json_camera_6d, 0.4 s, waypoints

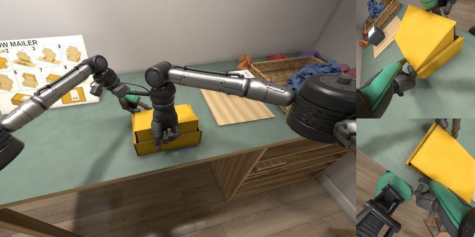R -41 98 469, 16 98 -10, -14 12 98, 0, tips 30 83 85, 28 128 111, 5 40 64, -10 38 58, -14 29 74. L -200 -18 654, -21 70 68, -97 -3 -26, 0, tips 31 -83 82, 16 -143 97, 5 -40 64, -10 -38 58, -13 -30 80. Base. Head 0 41. Camera 1338, 0 -69 -72
{"right": {"position": [-0.041, 0.098, 0.469], "rotation": [-0.977, 0.146, -0.156, -0.140, 0.119, 0.983], "gripper": 0.000, "thumb": [0.030, 0.083, 0.085], "index": [0.028, 0.128, 0.111], "middle": [0.005, 0.040, 0.064], "ring": [-0.010, 0.038, 0.058], "little": [-0.014, 0.029, 0.074]}, "left": {"position": [-0.200, -0.018, 0.654], "rotation": [0.159, 0.712, -0.684, -0.966, -0.032, -0.257], "gripper": 0.000, "thumb": [0.031, -0.083, 0.082], "index": [0.016, -0.143, 0.097], "middle": [0.005, -0.040, 0.064], "ring": [-0.010, -0.038, 0.058], "little": [-0.013, -0.030, 0.080]}, "base": [0.000, 0.000, 0.000], "head": [0.000, 0.721]}

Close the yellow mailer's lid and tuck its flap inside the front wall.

{"right": {"position": [-0.041, 0.098, 0.475], "rotation": [-0.977, 0.144, -0.156, -0.137, 0.133, 0.982], "gripper": 0.000, "thumb": [0.030, 0.083, 0.084], "index": [0.022, 0.136, 0.106], "middle": [0.005, 0.041, 0.065], "ring": [-0.010, 0.037, 0.059], "little": [-0.011, 0.030, 0.072]}, "left": {"position": [-0.198, -0.015, 0.655], "rotation": [0.127, 0.717, -0.686, -0.969, -0.056, -0.239], "gripper": 0.000, "thumb": [0.031, -0.079, 0.085], "index": [0.024, -0.146, 0.095], "middle": [0.005, -0.040, 0.064], "ring": [-0.010, -0.038, 0.059], "little": [-0.011, -0.030, 0.078]}, "base": [0.000, 0.000, -0.001], "head": [0.000, 0.721]}
